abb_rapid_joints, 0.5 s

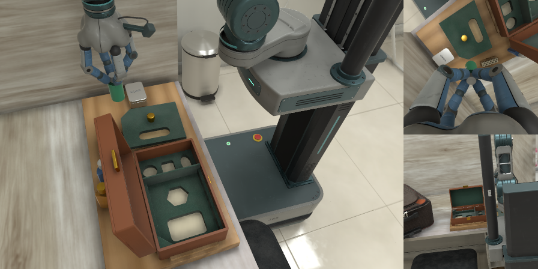R joints -23 23 4 121 0 54 -18, 526 65 208, 1 0 -100, 95 30 1, 15, tips 0 -16 157, 17 0 157, 0 19 157, -17 0 157. Torso joints 583. Base. Camera 503 662 698, -21 -59 -78, -96 27 5
MoveAbsJ [-22.9,23.1,4.0,120.8,-0.3,54.5,-17.6], vmax, fine, tool0;
g_MoveTo 15.5;
Set_thumb [0.0,-15.7,157.3];
Set_index [17.2,0.0,156.8];
Set_middle [0.0,18.8,157.2];
Set_ring [-17.4,0.0,157.3];
Set_torso [582.9];
Set_base [0.0,0.0,0.0];

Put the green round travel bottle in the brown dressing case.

MoveAbsJ [-36.0,20.3,-0.9,127.2,0.0,52.3,-2.5], vmax, fine, tool0;
g_MoveTo 1.1;
Set_thumb [0.0,-8.4,153.9];
Set_index [7.0,0.0,151.8];
Set_middle [0.0,6.1,151.2];
Set_ring [-6.2,0.0,151.9];
Set_base [0.1,0.0,0.0];
